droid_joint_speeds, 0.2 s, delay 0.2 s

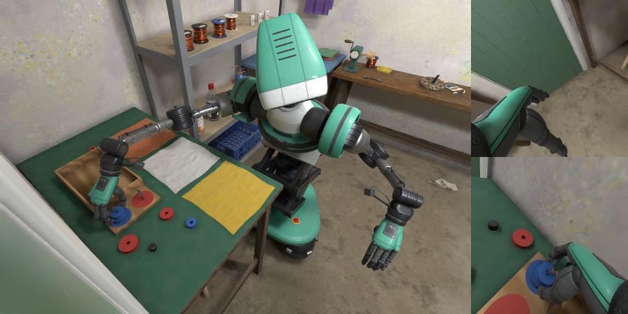R joints 101 37 -56 59 66 -71 2, 772 -281 827, 0 0 -100, 97 23 0, 50, tips 15 14 124, 23 79 125, 6 79 125, -10 41 65, -22 39 59. L joints -27 19 63 138 68 -76 -20, 311 459 684, 0 0 -100, -100 0 0, 96, tips 15 12 123, 21 -106 124, 4 -106 125, -13 -107 122, -28 -104 102. Torso joints 76. Base. Camera 895 311 1488, -59 -44 -68, -59 81 -1

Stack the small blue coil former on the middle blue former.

[0.22, -0.07, 0.05, -0.05, -0.01, -0.23, 0.01, 0.49, 0.002, 0.008, 0.000, 0.000, 0.000, 0.000, 0.000, 0.000, 0.000, 0.000, 0.000, 0.000, 0.000, 0.000, 0.000, 0.00, 0.00, 0.00, 0.00, 0.00, 0.00, 0.00, 0.00, 0.000, 0.000, 0.000, 0.000, 0.000, 0.000, 0.000, 0.000, 0.000, 0.000, 0.000, 0.000, 0.000, 0.000, 0.000, 0.000, 0.000, 0.000, 0.00]
